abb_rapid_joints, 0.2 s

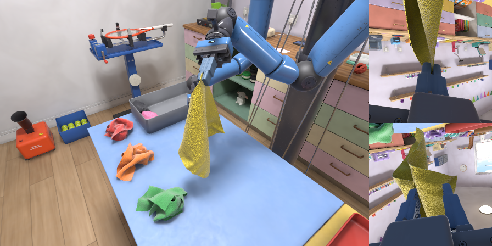R joints 9 -9 90 84 -70 82, 467 -67 157, 47 87 -14, -88 47 -2, 35. L joints -45 19 108 -63 -98 -142, 547 29 375, 73 52 -44, -47 85 23, 2. Torso joints 777. Base. Camera 850 402 607, -42 -66 -62, -83 56 -3
T_ROB_R: MoveAbsJ [9.1,-9.3,90.0,84.5,-69.8,82.3], vmax, fine, tool0;
T_ROB_R: g_MoveTo 35.3;
T_ROB_L: MoveAbsJ [-44.9,18.9,108.3,-63.5,-98.2,-142.4], vmax, fine, tool0;
T_ROB_L: g_MoveTo 1.9;
Set_torso [777.1];
Set_base [0.0,0.0,0.0];

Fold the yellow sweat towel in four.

T_ROB_R: MoveAbsJ [8.7,-10.2,92.4,82.2,-68.7,80.0], vmax, fine, tool0;
T_ROB_R: g_MoveTo 38.3;
T_ROB_L: MoveAbsJ [-45.0,19.4,107.7,-63.5,-98.1,-142.3], vmax, fine, tool0;
T_ROB_L: g_MoveTo 0.3;
